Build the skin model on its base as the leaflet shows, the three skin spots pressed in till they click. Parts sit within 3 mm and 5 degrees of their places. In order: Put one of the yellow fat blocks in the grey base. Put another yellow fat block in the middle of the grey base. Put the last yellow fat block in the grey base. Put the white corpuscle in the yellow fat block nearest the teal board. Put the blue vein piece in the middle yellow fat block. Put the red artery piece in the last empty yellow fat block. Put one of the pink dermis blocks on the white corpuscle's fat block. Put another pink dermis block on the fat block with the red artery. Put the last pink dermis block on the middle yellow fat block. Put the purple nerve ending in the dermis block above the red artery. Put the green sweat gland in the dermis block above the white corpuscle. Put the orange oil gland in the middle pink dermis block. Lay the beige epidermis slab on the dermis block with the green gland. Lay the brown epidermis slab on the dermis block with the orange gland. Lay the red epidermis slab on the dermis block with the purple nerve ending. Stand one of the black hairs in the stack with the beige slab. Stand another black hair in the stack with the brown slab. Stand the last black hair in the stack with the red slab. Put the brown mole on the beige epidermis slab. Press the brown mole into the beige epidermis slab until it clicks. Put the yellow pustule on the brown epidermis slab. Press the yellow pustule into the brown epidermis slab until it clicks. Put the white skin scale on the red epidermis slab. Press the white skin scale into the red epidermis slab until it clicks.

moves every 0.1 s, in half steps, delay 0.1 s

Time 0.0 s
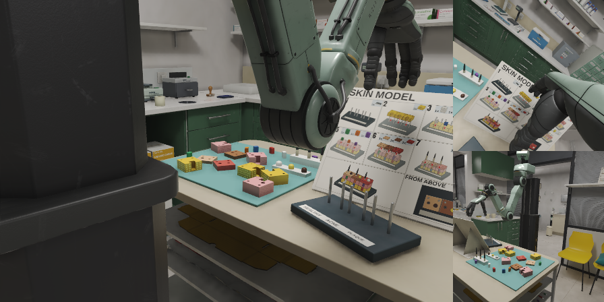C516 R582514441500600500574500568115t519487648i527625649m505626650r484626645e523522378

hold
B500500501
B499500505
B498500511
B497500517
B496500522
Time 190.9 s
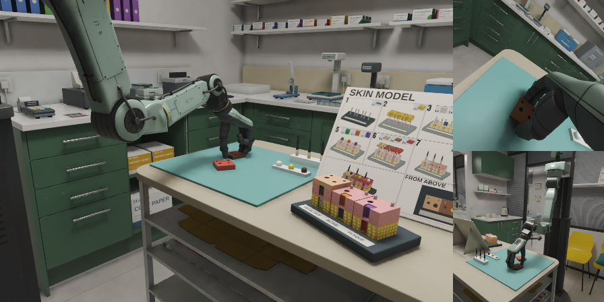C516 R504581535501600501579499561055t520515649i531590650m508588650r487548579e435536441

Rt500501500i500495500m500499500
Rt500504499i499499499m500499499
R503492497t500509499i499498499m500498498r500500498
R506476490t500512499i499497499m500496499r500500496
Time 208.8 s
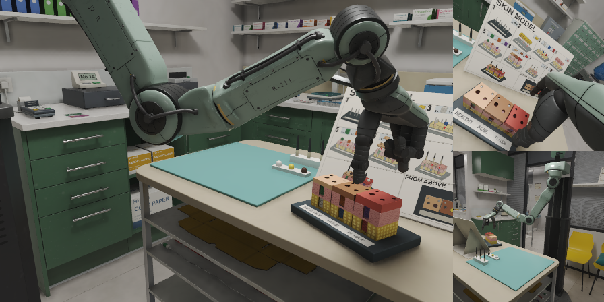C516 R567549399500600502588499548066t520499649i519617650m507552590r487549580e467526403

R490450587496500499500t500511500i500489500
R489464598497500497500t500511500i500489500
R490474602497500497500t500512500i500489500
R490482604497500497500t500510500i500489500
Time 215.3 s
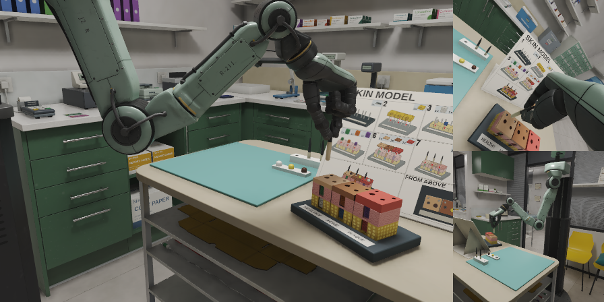C516 R552541427516598486588493547000t519545648i522568650m508554576r487551568e447536418

hold
R501500502
hold
R500502500
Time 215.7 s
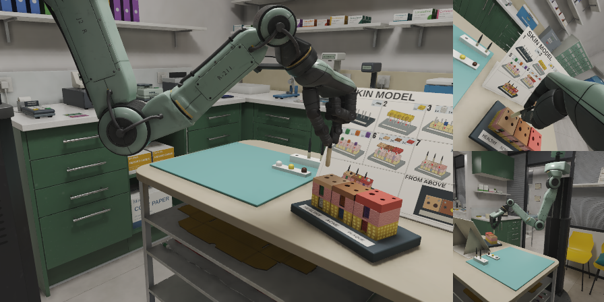C516 R551542426516598485588493547000t519545648i522568650m508554576r487551568e447536418

R499512498501500498500
R499524498503500495500
R498526499
R498522501
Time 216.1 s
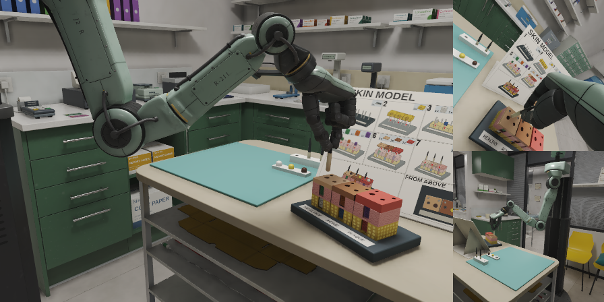C516 R551546426518597486588490547000t519545648i522568650m508554576r487551568e443537418

R500516500
R500512500
R500510500t502507498
R500510500
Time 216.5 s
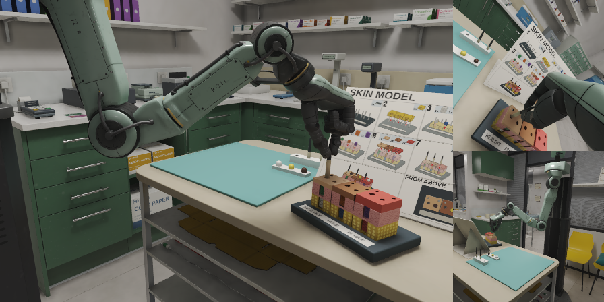C516 R551550426518597486588490547000t519545648i522568650m508554576r487551568e442537418

hold
hold
hold
R500512500
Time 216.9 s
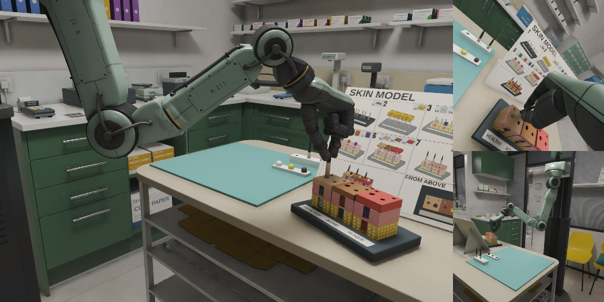C516 R551550426518597486588490547000t520545648i522568650m508554576r487551568e441537418

R500524500
R500526500
R500520500
R500516500
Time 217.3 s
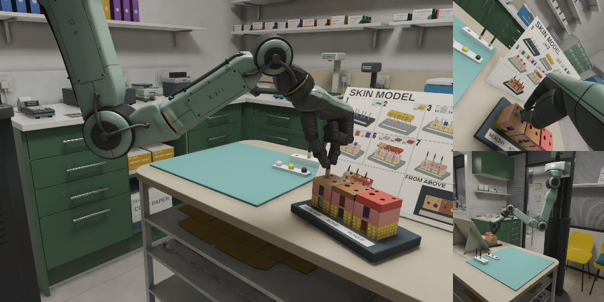C516 R551555426518597486588490547000t520545648i522568650m508554576r487551568e439538418

R500510500
hold
R500502500
hold
hold
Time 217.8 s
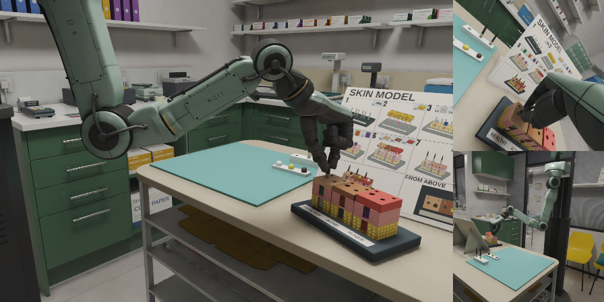C516 R552557426518597486588490547000t520545648i522568650m508554576r487551568e438538418

Rt501505499i501495499
Rt500502500i500498500
Rt500499500i500501500
hold
Rt500499499i500501499
R500500500t500499500i500501500
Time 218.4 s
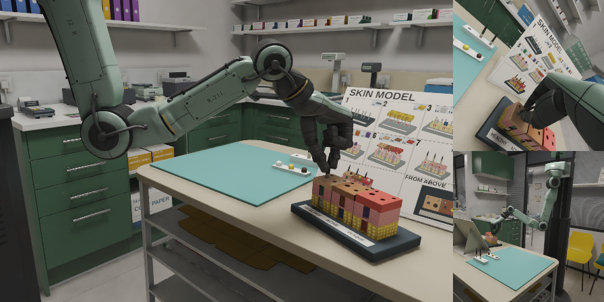C516 R552557426518597486588490547000t520543648i522569650m508554576r487551568e438538418

Rt500497500i499503500
Rt500492500i499507500m500499503r500499503
Rt500491500i499509500m500498505r500498507
Rm500499509r500497508
Rm500501506r500498508
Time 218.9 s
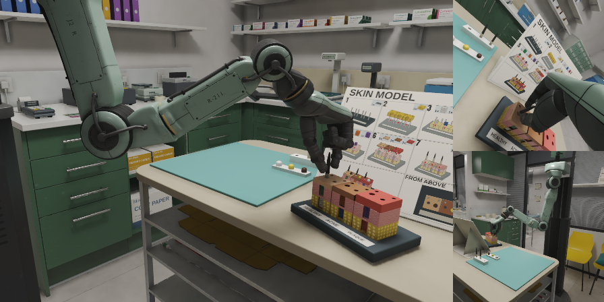C516 R551557426518597486588490547010t519536648i521577650m508552580r487550572e438538418

Rm500500504
R500496500m500500503r500500503
R500480500m500500503
R499460504r500500501
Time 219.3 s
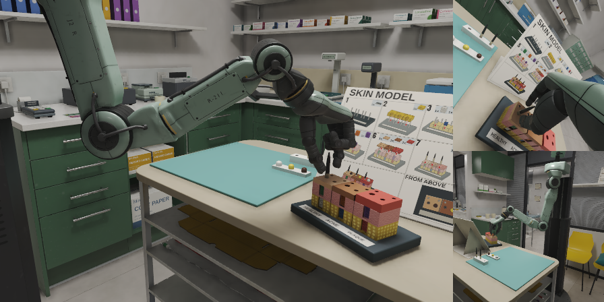C516 R551556426518597486588490547013t519534648i521579650m508552586r487548579e439538418

R503442526m500500503
R508436554
R511448580
R513464596
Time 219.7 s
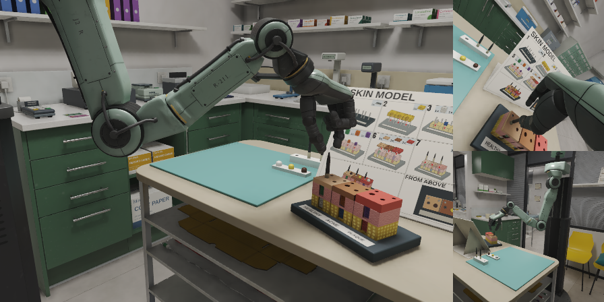C516 R552545432518597486588490547013t519534648i521579650m508552589r487548579e444537419

R515478604501500502500
R513486604
R513492604500500500500
R513496604
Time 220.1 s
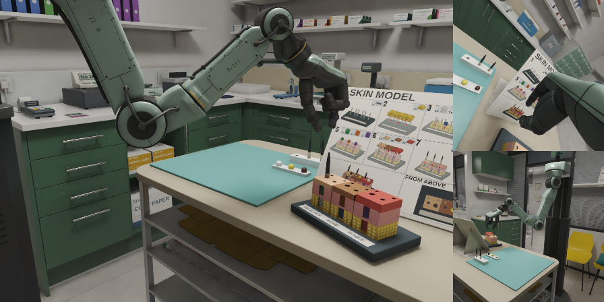C516 R556539457517598486588491547013t519534648i521579650m508552589r487548579e454533429

R513502604500500500500
R513506604
R515510604
R515514604
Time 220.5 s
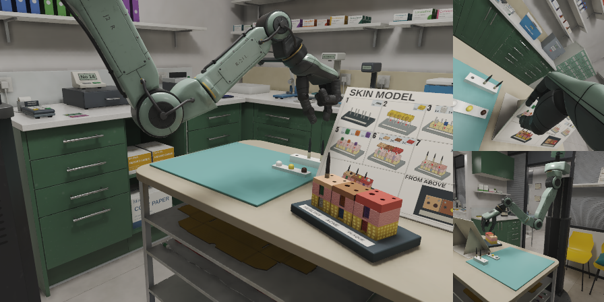C516 R559540481517597485588492546013t519534648i521579650m508552589r487548579e460529439

R513520602500498500500
R512528600
R513542594
R511556582
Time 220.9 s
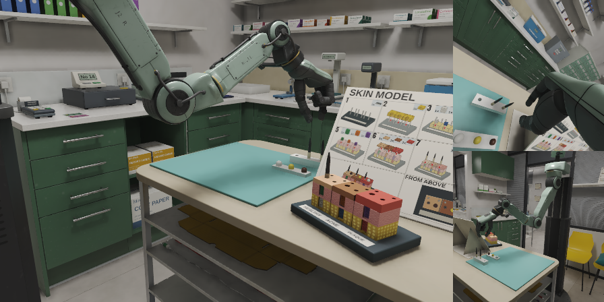C516 R561544501516597484588493547013t519534648i521579650m508552589r487548579e463525448

R507568550
R501574520502500499500
R501562502
R501544496
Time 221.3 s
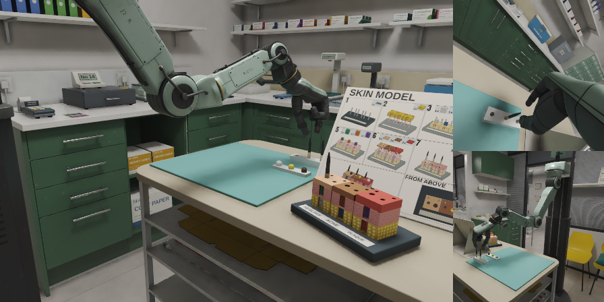C516 R563560513516597484588494547013t519534648i521579650m508552589r487548579e463524452

R501524496
hold
hold
hold
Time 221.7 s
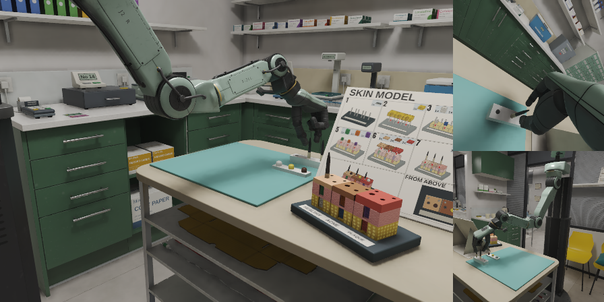C516 R563564513516598485588493547013t519534648i521579650m508552589r487548579e462524451

R498512499t500502500i500498500
R498522499t500503500i500496500
R498522501
R500514500t500503500i500496500
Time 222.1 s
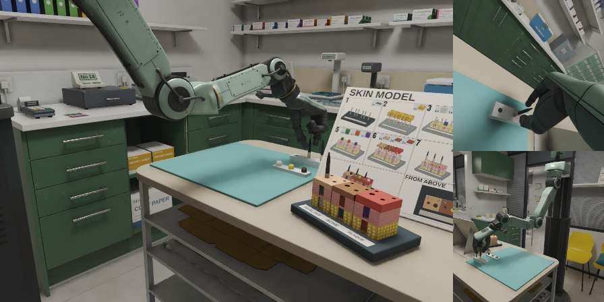C516 R563568513516598485588493547009t520536648i521576650m508552589r487548579e462525451

R500508500i500496500
Rt500503500i501496500
Ri501496500
Rt500503500i501496500
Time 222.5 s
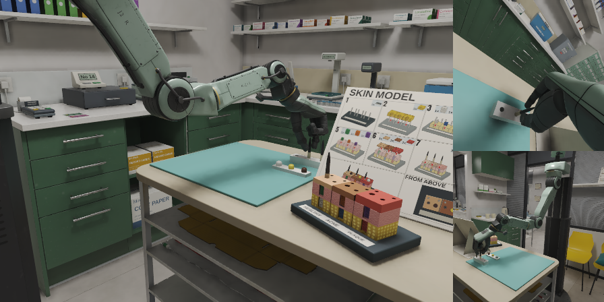C516 R563569513516598485588493547004t520539648i522572650m508552589r487548579e462525451

Rt500503500i500496500
Ri500496500
Rt500503500i500496500
R500496500t499503500i500496500
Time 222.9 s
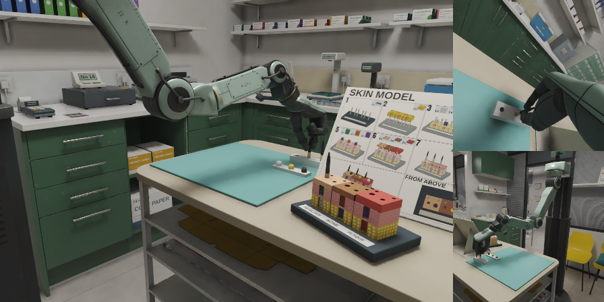C516 R563569513516598485588493547000t520542648i522568650m508552589r487548579e462525451

R500484500t499501500i500498500
R500470500t500502499i501497498
R500454500t501506498i501493497m500500496r500500497
R500442500t501507498r500500496
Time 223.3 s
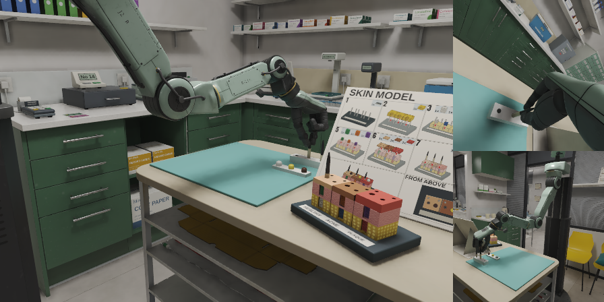C516 R563563513516598485588492547000t519542648i522566650m508552589r487548579e462524451

R500428500
R501420496m500500496r500500496
R498420469m500500496
R497428441r500500497
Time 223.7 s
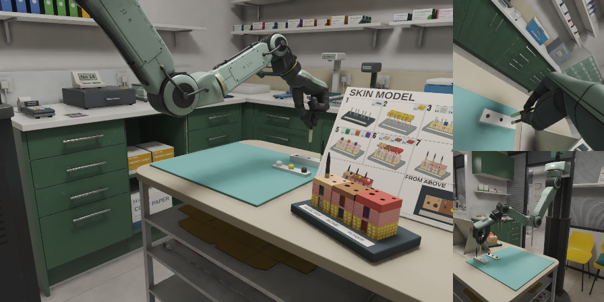C516 R563546510517597485588492547000t519543648i522566650m508553583r487548574e465523452

R496446416m500500496r500501497
R497462402
R495476396t501506498m500500496r500501497
R495482396
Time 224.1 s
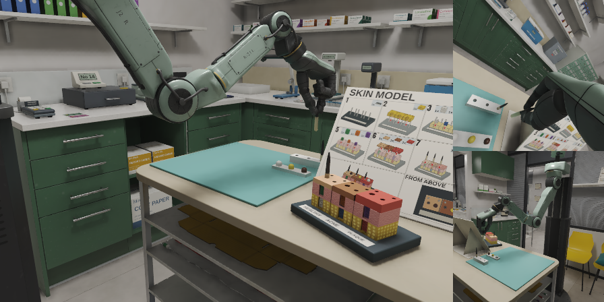C516 R562536490517597486588492547000t519543648i522566650m508553579r487549571e464526443

R497488395m500501497r500501497
R496490393
R494492392
R495496394r500502499
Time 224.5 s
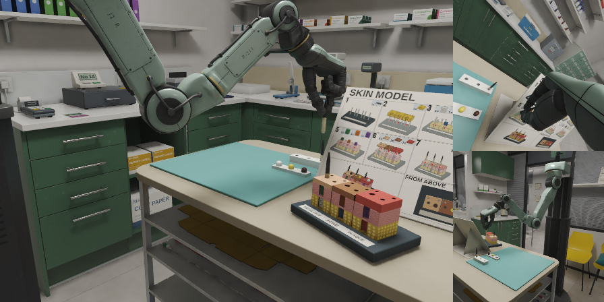C516 R561533466517598486588492547000t520543648i522566650m508554576r487550568e461530433

R497500393
R497500393
R495502396
R495506396
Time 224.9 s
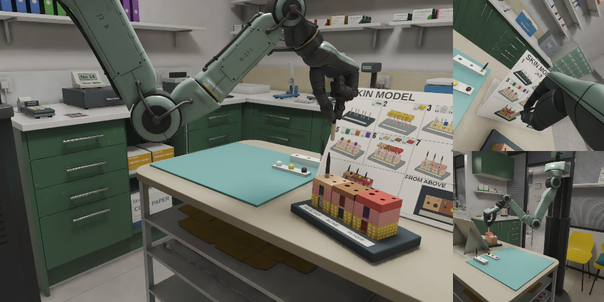C516 R560533446517598485588492547000t520543648i522566650m508554576r487552567e459531426

R495510396
R496514398
R496520408
R496524422500502500500
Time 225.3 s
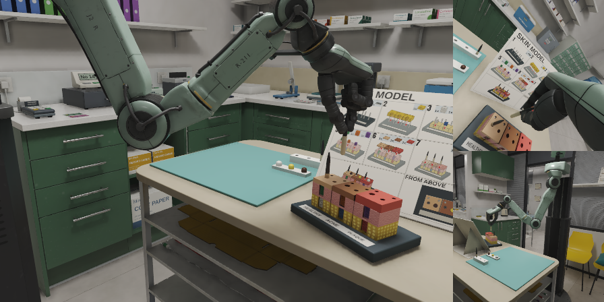C516 R559537420516598485588492547000t520543648i522566650m508554576r487552567e456533416

R497528451
R498526476
R500516492
R500506500
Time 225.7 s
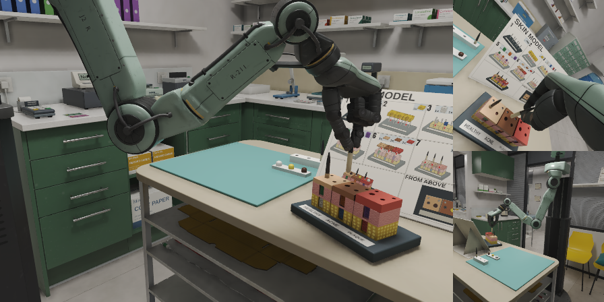C516 R558542413516598486588492546000t520543648i522566650m508554576r487552567e453534414

hold
Rt502506499
R500502500498500501500
R500512500498500499500
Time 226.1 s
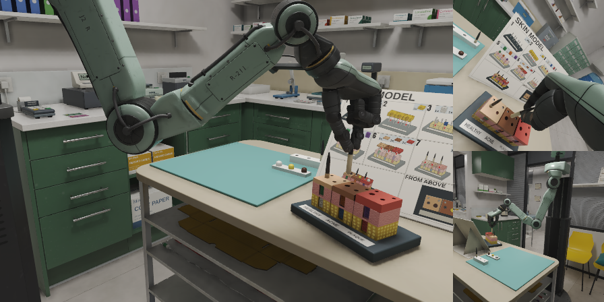C516 R558542413516598485588492546000t520543648i522566650m508554576r487552567e453534414

R501522502
R501524502
R498522501
R498518501
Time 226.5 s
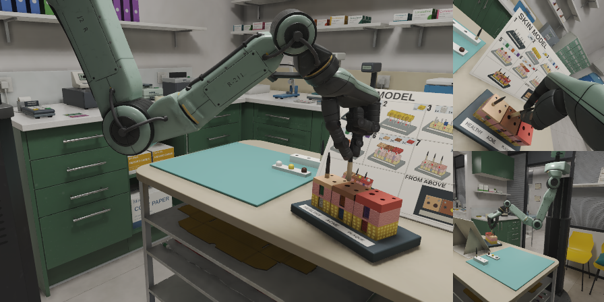C516 R558547413517597484588492546000t520543648i522566650m508554576r487552567e450535414

R500512500
R500508500
R500508500
R500506500
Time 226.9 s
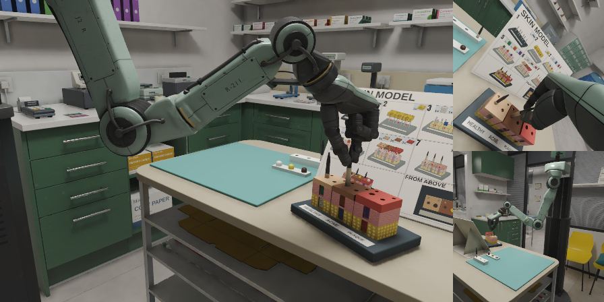C516 R558549413517597484588492546000t520543648i522566650m508554576r487552567e449535414

hold
hold
R500512500
R500526500
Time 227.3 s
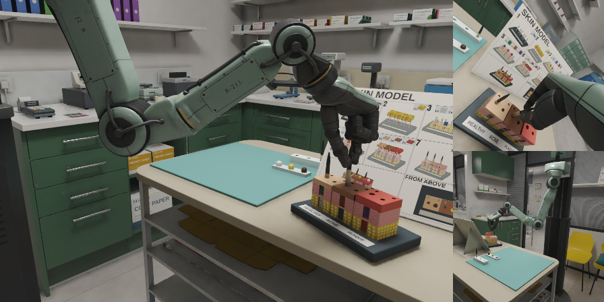C516 R558550413517597484588492546000t520543648i522566650m508554576r487552567e449535414

R500528500
R498524501
R500516500
R500510500
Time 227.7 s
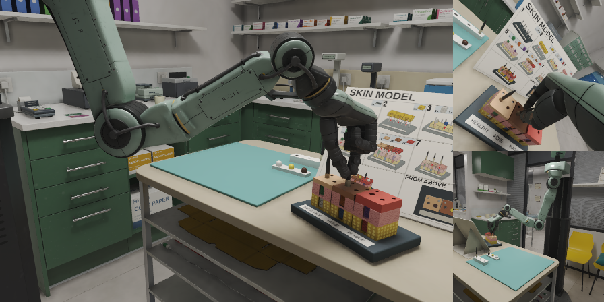C516 R558556413517597484588492546000t520543648i522566650m508554576r487552567e446536415

R500504500
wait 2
Rt500503499i500497499
Rt500501500i500499500
Rt500499500i500501500
hold
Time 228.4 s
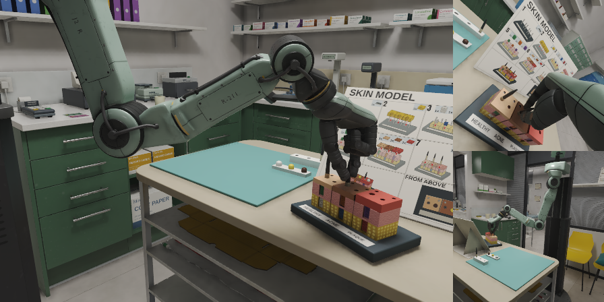C516 R558557413517597484588492546000t520542649i522567650m508554576r487552567e446536415

Rt500499500i500501500
Rt501499500i500501500
Rt500495500i499506500m500500501r500500501
Rt500491500i499511500m500501504r500498505
Rm500500506r500498506
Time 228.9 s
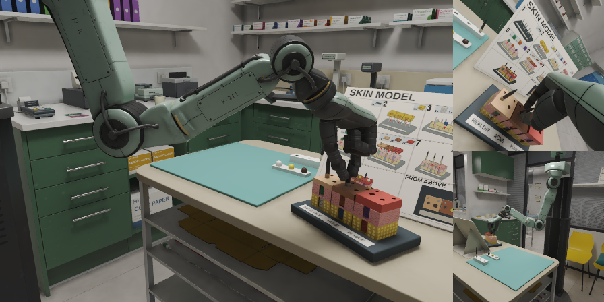C516 R558557413517597484588492546004t520539649i522570650m508554577r487552568e446536415

Rt500496500i499507500m500497507r500499506
Rm500498507r500499507
Rm500501504r500499506
R500490500m500501504r500498505
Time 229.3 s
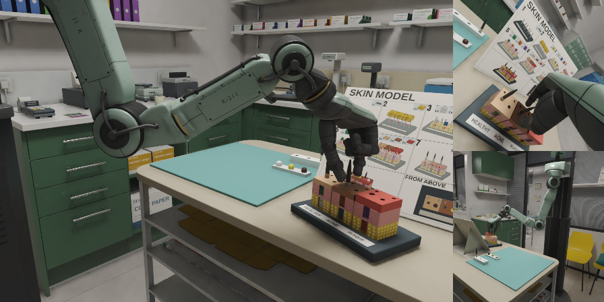C516 R558557413517597484588492546013t520533649i521579650m508552584r487550575e446536415

R500472500
R491456515
R476450542m500500502
R466458567
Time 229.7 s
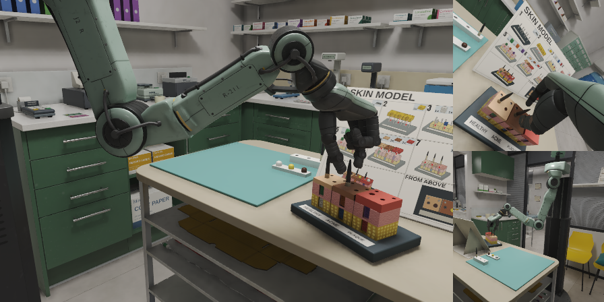C516 R557550416517597484588492546014t520533649i520579650m508553588r487548580e447536416

R462474584
R465486594
R472494596
R482498598
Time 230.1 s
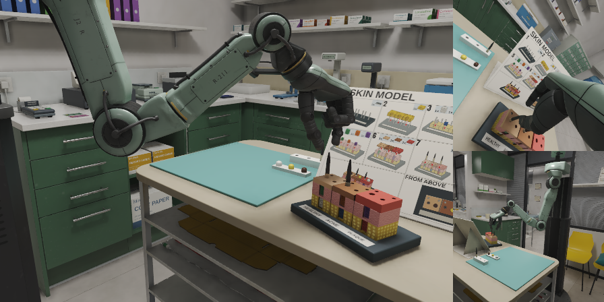C516 R549544435517597484588492546014t520533649i520579650m508553589r487548580e443537421

R489502600
R498504602
R506506602501498502500
R513508602
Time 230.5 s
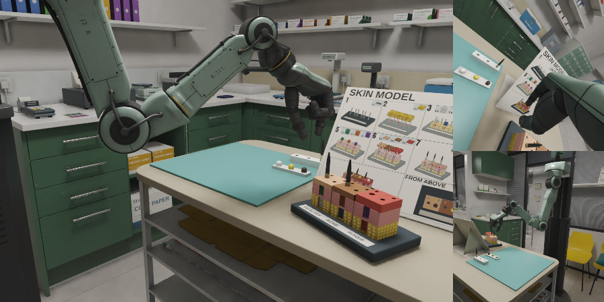C516 R547545457517597484588493546014t520533649i520579650m508553589r487548580e445536427

R520510600
R528512596
R533512595
R541516591
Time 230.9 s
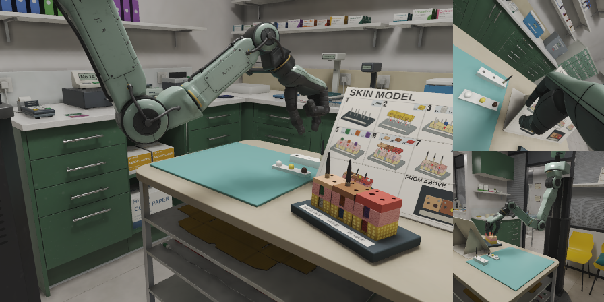C516 R552547479516597483588494547014t520533649i520579650m508553589r487548580e453532437

R548518587
R556522580
R563524574
R556534555
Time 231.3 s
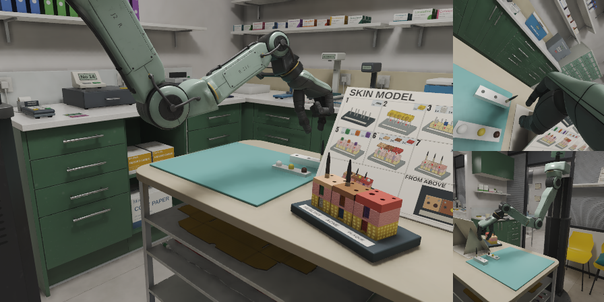C516 R564552498515597483588494547014t520533649i520579650m508553589r487548580e464525447

R537548531
R520552511
R506542500
R501528498
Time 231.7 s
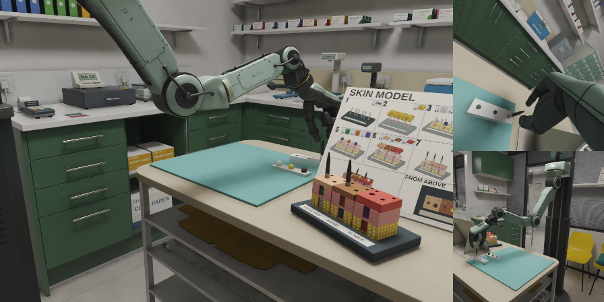C516 R571562505515597483588494547014t520533649i520579650m508553589r487548580e467523450

R501514498
R501504498502500499500
hold
hold
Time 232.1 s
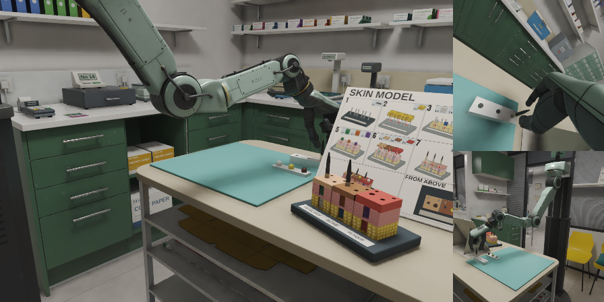C516 R571564505516597484588493547014t520533649i520579650m508553589r487548580e466523449

R499510498t499503500i500497500
R499522498t499505500i500496500
R500522500i500496500
R500516500t500504500i500496500
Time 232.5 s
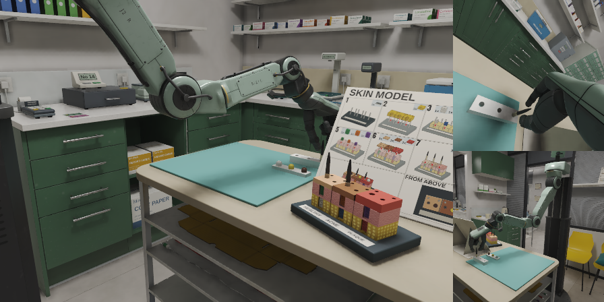C516 R571567505516598485588493547009t519536649i521577650m508553589r487548580e466524449

Rt500504500i500496500
Rt500504500i500496500
Rt500504500i501495500
R500500500t500504500i501495500
